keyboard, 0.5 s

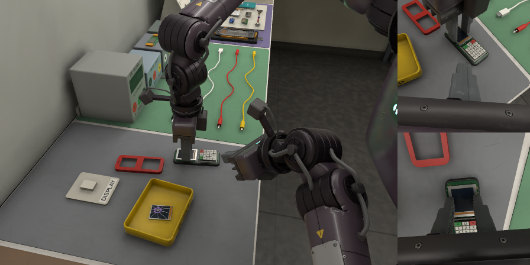R -21 519 547, 0 100 0, 8 0 100, 26. L 69 458 464, -51 64 57, 75 0 66, 0. Base. Camera 544, 1 65 76, 100 -1 0

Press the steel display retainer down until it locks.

R> a1 r16
